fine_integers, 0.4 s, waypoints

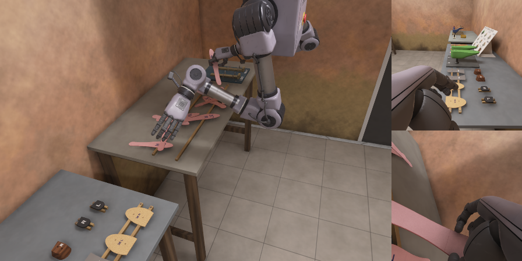R 398 -358 963, 58 -21 -79, 72 58 37, 19, tips 15 23 108, 23 69 109, 5 44 65, -12 42 58, -28 39 53. L 328 399 1053, 58 21 -79, 27 -96 -5, 96, tips 15 12 123, 26 -105 124, 5 -106 125, -16 -106 122, -40 -102 103. Base. Camera -174 1101 1628, 37 -72 -58, -91 -40 -9
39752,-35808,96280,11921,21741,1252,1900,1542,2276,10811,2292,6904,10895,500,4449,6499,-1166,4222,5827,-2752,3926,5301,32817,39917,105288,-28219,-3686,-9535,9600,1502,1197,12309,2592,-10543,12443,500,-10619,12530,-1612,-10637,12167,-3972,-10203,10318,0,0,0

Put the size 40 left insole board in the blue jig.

39765,-35795,96295,11922,21749,1261,407,1578,2517,10752,2297,6560,10760,500,4451,6534,-1153,4225,5819,-2722,3907,5360,32834,39930,105300,-28210,-3688,-9539,9600,1500,1195,12310,2592,-10540,12445,500,-10616,12531,-1612,-10637,12167,-3972,-10201,10319,2541,-9529,22
